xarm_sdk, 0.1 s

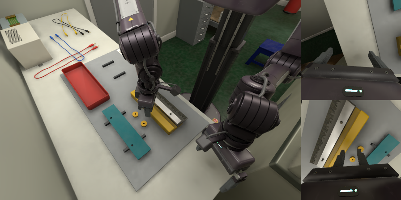R 506 -38 76, 0 0 -100, 88 47 0, 36. L 549 235 110, 26 8 -96, -53 -82 -21, 110. Base. Camera 734 173 554, -44 -40 -80, -66 75 -1
right.set_servo_cartesian([505.6, -38.3, 75.7, 179.8, 0.1, 118.2])
right.set_gripper_position(279)
left.set_servo_cartesian([548.8, 235.4, 109.8, -167.7, -10.2, -34.7])
left.set_gripper_position(850)
base.move(0.0, 0.0, 0.0)

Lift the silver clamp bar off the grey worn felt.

right.set_servo_cartesian([458.0, -44.1, 85.1, 179.8, 0.1, 93.7])
right.set_gripper_position(256)
left.set_servo_cartesian([548.2, 235.0, 110.1, -167.7, -10.1, -34.7])
base.move(-0.2, 0.1, 0.0)
